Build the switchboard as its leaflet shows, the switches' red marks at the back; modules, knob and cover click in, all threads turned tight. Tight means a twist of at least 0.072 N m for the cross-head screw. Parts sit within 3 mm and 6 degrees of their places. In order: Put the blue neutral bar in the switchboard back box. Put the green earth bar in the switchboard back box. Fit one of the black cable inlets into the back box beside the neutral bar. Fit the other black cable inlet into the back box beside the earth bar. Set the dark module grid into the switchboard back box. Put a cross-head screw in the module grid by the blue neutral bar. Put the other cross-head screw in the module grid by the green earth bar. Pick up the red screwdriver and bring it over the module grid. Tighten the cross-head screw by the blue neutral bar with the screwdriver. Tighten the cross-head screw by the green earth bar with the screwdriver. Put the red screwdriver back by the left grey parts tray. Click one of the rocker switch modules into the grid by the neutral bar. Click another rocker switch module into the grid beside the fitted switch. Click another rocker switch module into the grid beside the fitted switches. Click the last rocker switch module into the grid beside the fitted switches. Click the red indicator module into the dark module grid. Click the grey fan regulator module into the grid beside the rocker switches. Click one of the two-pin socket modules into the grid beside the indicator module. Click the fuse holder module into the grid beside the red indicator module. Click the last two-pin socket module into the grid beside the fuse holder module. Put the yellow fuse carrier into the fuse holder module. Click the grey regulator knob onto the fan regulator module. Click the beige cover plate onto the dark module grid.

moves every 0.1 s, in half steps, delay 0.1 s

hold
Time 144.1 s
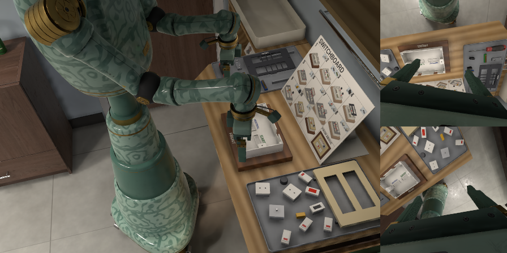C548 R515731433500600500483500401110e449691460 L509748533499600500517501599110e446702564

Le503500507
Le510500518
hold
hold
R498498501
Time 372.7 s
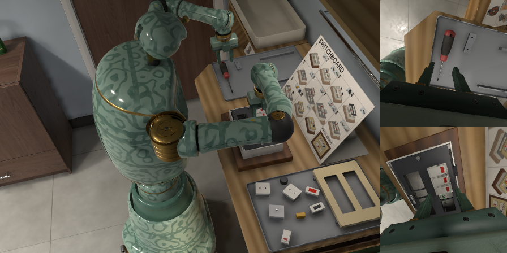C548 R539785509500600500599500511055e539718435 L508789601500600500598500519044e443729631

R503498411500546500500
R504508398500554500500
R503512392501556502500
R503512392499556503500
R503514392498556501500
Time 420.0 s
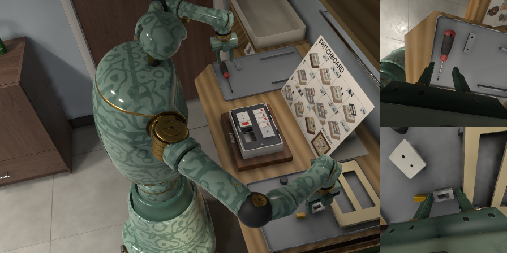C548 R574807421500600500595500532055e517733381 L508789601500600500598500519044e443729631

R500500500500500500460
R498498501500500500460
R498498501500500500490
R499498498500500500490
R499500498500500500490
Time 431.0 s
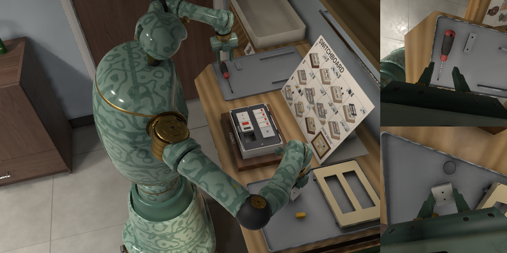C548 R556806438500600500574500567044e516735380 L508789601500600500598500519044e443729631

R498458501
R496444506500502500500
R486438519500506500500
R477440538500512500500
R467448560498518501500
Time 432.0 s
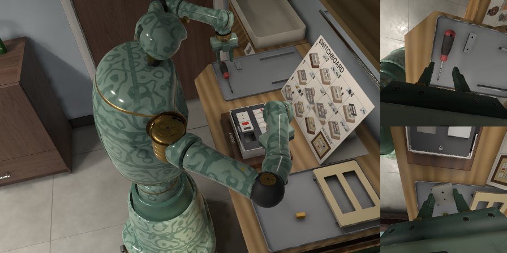C548 R541782464501600499589500545044e528723394 L508789601500600500598500519044e443729631

R447486590503526501500
R446496591502528499500
R449500589502526499500
R454504581501524502500
R465512561501518502500
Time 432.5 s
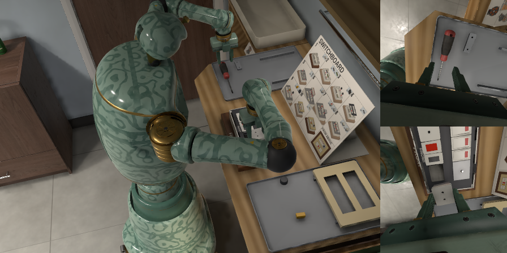C548 R528781488501600499597500523044e537718417 L508789601500600500598500519044e443729631

R475520539503512501500
R486520519
R496516506502502499500
hold
R500502500
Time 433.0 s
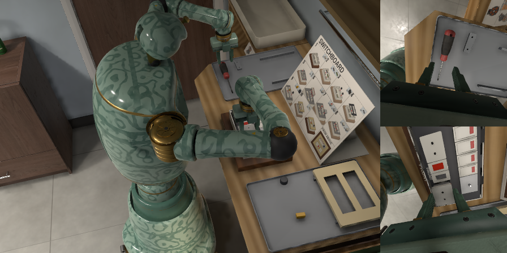C548 R525785493500600500599500517044e539720423 L508789601500600500598500519044e443729631

hold
hold
R501510497
R501518497
R501518497
R502510499
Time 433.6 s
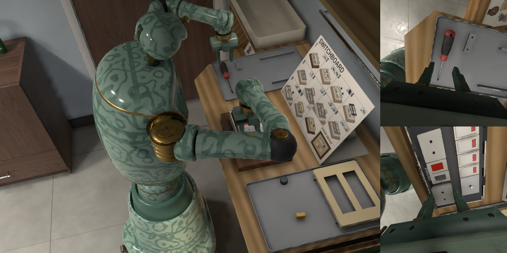C548 R525788493500600500599500517044e539722423 L508789601500600500598500519044e443729631

R500508500
R498506501
R499508498
R499506498
hold
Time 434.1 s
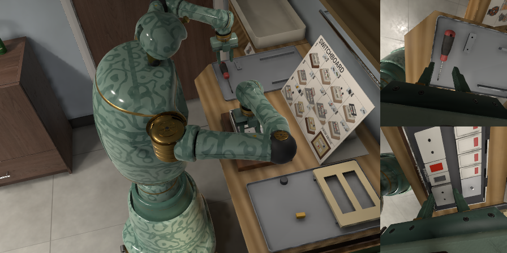C548 R525790493500600500599500517044e539724423 L508789601500600500598500519044e443729631

hold
hold
R499506498498500501500
R499512498
R499516498
R499518498
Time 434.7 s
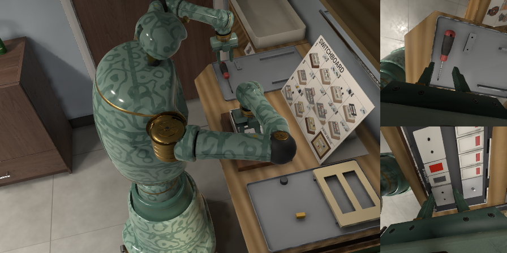C548 R525792493500600500599500517044e539725423 L508789601500600500598500519044e443729631

R499516498
R499518498
R499520498
R499516498
R499510498
R499502498
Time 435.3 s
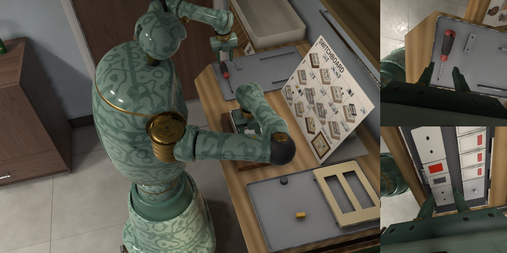C548 R525793493500600500599500517044e539726423 L508789601500600500598500519044e443729631

R499500498
hold
hold
hold
R499500498500500500510
R499500498500500500507
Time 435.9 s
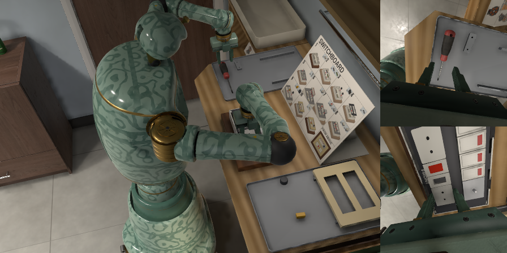C548 R525793493500600500599500517044e539726423 L508789601500600500598500519044e443729631

hold
hold
hold
hold
R499488498
R499476498
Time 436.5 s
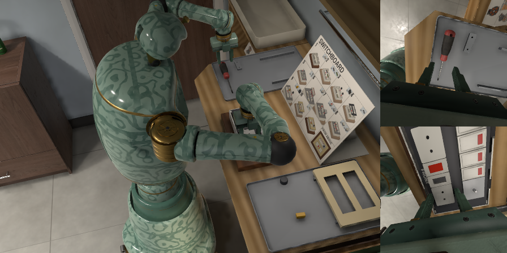C548 R525792493500600500599500517051e539725423 L508789601500600500598500519044e443729631

R503462492
R507456482
R519466457
R530484433500502500500
R538500412498504501500
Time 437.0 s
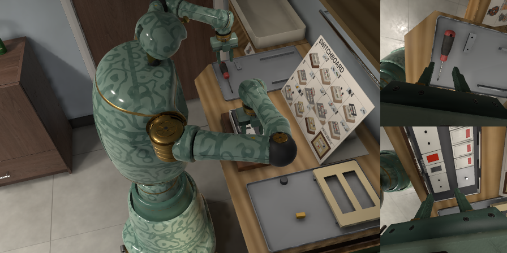C548 R529784484500600500599500516051e536719413 L508789601500600499598500519044e443729631

R543510403498504501500
R544516400500504500500
R544520400500504500500
R544522400498504501500
R544522400497504499500
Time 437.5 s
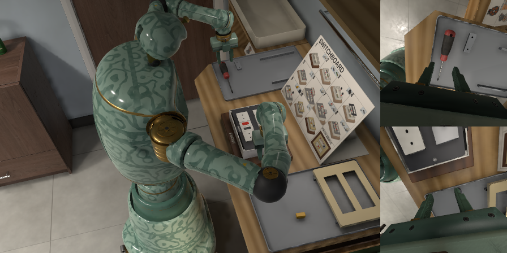C548 R541788458499600500599501513051e524723388 L508789601500600500598500519044e442729631

R544522400499504498500
R544524400499504498500
R544524400500504500500
R543524403500504500500
R543522407497504499500
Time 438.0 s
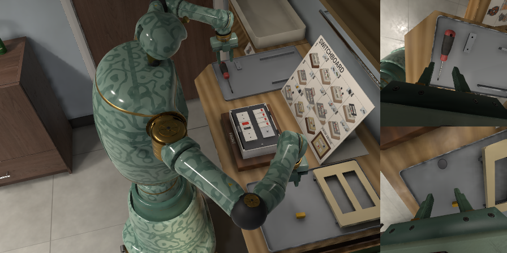C548 R553795431499600501600501509051e510726374 L508789601500600500598500519044e443729631

R539518414
R528514434499502498500
R519508457
R509504481
hold
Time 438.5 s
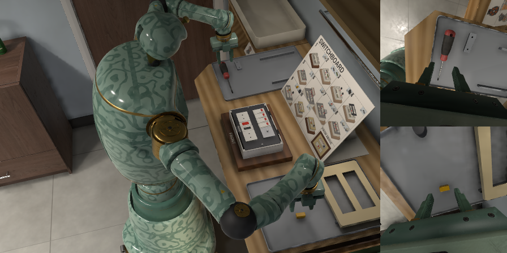C548 R559798416500600500600500508051e505727371 L508789601500600500598500519044e443729631

hold
hold
R500512500500502500489
R500528500500504500500
R498542501
R498546501500502500500
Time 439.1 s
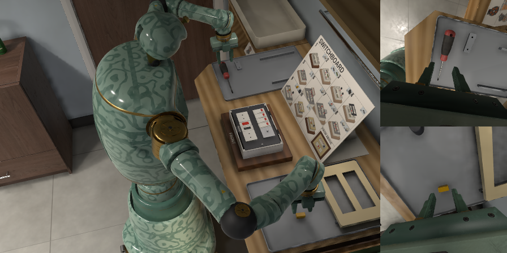C548 R559802416500600500600500506040e506729371 L508789601500600500598500519044e443729631

R498534501
R500520500
hold
R500502500
hold
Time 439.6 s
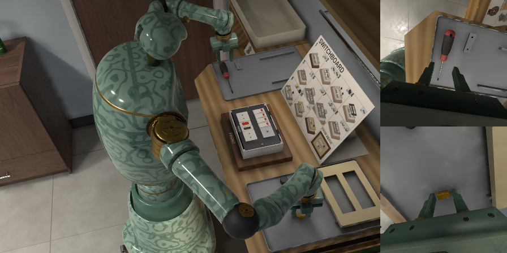C548 R560809416500600500600500505040e507731372 L508789601500600500598500519044e443729631

hold
R498500501500500500460
hold
hold
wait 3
R500488500
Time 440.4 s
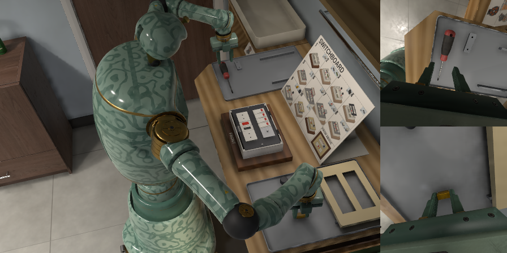C548 R559809416500600500600500505029e507731372 L508789601500600500598500519044e443729631

R500474500
R498456501
R496442506
R489440524
R479448546e511480506
